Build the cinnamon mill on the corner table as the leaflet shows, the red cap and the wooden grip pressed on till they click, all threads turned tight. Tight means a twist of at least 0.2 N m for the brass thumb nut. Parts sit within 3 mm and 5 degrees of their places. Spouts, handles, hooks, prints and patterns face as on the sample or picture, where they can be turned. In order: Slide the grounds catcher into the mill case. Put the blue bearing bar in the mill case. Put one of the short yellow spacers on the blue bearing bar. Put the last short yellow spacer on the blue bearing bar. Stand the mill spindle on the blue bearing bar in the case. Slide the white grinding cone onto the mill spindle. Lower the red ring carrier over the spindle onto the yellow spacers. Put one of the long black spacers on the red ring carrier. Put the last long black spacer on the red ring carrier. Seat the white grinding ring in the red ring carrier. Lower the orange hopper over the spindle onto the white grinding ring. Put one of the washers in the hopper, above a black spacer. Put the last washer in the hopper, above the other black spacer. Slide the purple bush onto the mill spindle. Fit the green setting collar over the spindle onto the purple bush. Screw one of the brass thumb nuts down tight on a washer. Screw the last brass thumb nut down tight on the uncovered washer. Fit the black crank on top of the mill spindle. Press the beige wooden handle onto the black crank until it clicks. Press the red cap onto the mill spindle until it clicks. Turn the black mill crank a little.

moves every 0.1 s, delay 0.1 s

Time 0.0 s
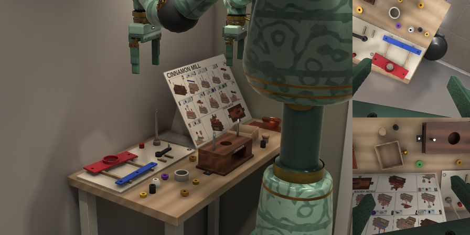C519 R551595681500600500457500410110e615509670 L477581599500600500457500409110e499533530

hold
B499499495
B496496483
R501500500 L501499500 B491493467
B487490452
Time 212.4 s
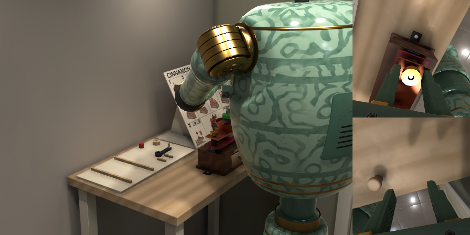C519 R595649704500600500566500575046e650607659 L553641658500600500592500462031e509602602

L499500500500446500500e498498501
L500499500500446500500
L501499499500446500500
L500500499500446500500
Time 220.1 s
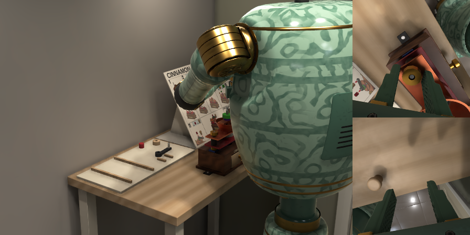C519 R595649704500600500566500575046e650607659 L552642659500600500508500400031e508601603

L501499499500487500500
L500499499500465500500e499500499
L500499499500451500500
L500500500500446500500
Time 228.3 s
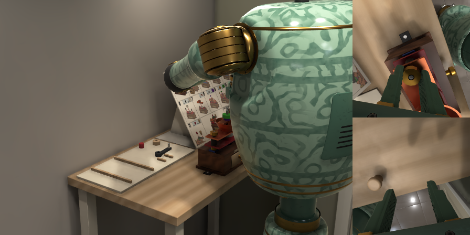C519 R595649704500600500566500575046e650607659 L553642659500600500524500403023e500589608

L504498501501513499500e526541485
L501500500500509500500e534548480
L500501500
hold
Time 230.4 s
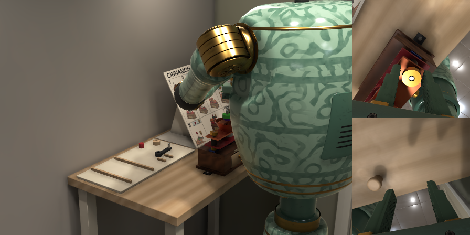C519 R595649704500600500566500575046e650607659 L553642659500600500599500485031e508602603

L500500500500449500500
L500499500500449500500e499498501
L500499499500449500500
L500500499500450500500
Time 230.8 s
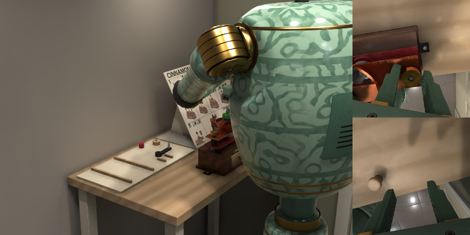C519 R595649704500600500566500575046e650607659 L553642659500600500581500559031e507600604

L500500500500449500500
L500499500500449500500e498497501
L500499500500449500500
L501500499500449500500
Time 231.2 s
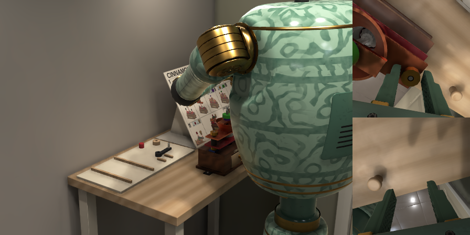C519 R595649704500600500566500575046e650607659 L553642659500600500515500599031e506598604

L500500499500449500500
L500499500500450500500e497497501
L500499500500450500500
L500500499500462500500
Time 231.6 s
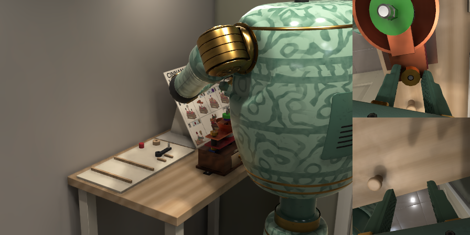C519 R595649704500600500566500575046e650607658 L553642659500600500441500581031e504597605

L500500499500483500500
L500499500
hold
L500499500500501500469
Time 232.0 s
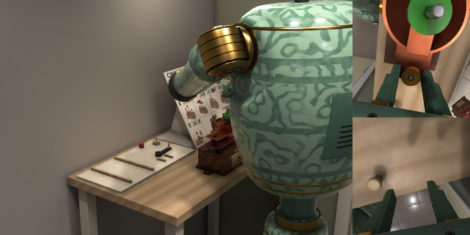C519 R595649704500600500566500575046e650607659 L553642659500600500423500564031e504596605

hold
L500499499
hold
hold
L499499499500514500500
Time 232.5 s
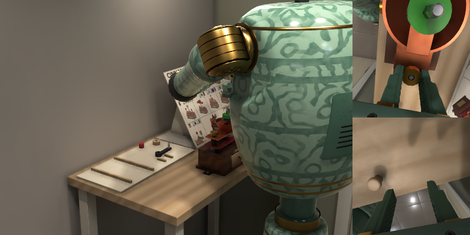C519 R595649704500600500566500575046e650607659 L553642659500600500423500564023e504596606

L499499499500536500500
L499499499500550500500e504506497
L499499500500554500500
L499499500500554500500
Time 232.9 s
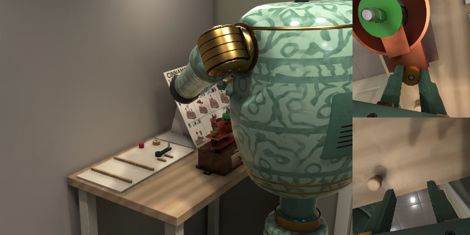C519 R596649704500600500566500575046e650607659 L553642659500600500470500595023e505597605

L499499500500554500500
L499499500500554500500
L499499500500554500500e504506497
L499499500500554500500
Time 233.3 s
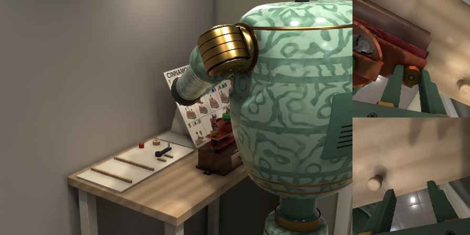C519 R595649704500600500566500575046e650607658 L553642659500600500550500587023e506598604

L499499500500554500500
L499499500500553500500
L499499500500553500500e504505498
L499499500500554500500
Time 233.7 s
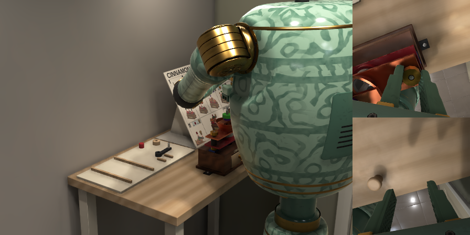C519 R595649704500600500566500575046e650607658 L553642658500600500597500523023e507600603

L499499500500554500500
L500500500500554500500
L500500500500554500500
L500500500500540500500e504504498
